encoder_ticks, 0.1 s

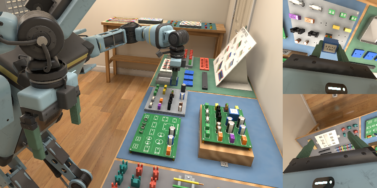R joints 19 134 34 118 136 -84 43, 380 -282 1118, 0 0 -100, 0 100 0, 110. L joints 133 72 -96 100 95 -96 35, 482 439 952, 0 0 -100, -11 99 0, 44. Torso joints 370. Base. Camera 665 -589 1423, -29 83 -47, 94 33 2
2263,3578,2439,3385,3600,1092,2540,110,3559,2864,956,3191,3130,957,2446,44,370,0,0,2048

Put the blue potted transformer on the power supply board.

2263,3577,2439,3386,3600,1092,2540,110,3570,2807,941,3218,3149,972,2529,38,370,0,0,2048
